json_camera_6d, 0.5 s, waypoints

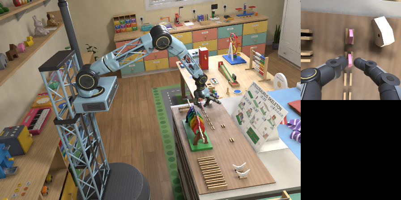R 406 41 1930, 21 73 66, 97 -24 -4, 11, tips 0 -19 176, 30 124 157, 0 16 178, -30 125 157. Camera 1071, -12 -87 -48
{"arm": {"position": [0.406, 0.041, 1.930], "rotation": [-0.125, -0.645, 0.754, 0.970, -0.240, -0.044], "gripper": 0.011, "thumb": [0.000, -0.019, 0.176], "index": [0.030, 0.124, 0.157], "middle": [0.000, 0.016, 0.178], "ring": [-0.030, 0.125, 0.157]}}

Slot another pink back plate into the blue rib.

{"arm": {"position": [0.406, 0.041, 1.930], "rotation": [-0.125, -0.645, 0.754, 0.970, -0.240, -0.044], "gripper": 0.000, "thumb": [0.000, -0.009, 0.174], "index": [0.030, 0.123, 0.158], "middle": [0.000, 0.003, 0.174], "ring": [-0.030, 0.123, 0.158]}}
